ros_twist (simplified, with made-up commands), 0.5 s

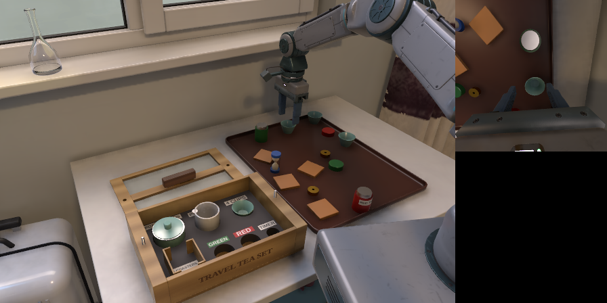R 734 106 70, 0 0 -100, 94 33 0, 64. Base. Camera -236 413 594, 83 -10 -55, -12 -99 -1

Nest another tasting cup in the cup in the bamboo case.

twist: {linear: {x: 0.015, y: -0.009, z: -0.019}, angular: {x: 0.00, y: 0.00, z: 0.00}}
gripper: {position: 0.064}
cmd_vel: {linear: {x: 0.000, y: 0.000}, angular: {z: 0.000}}
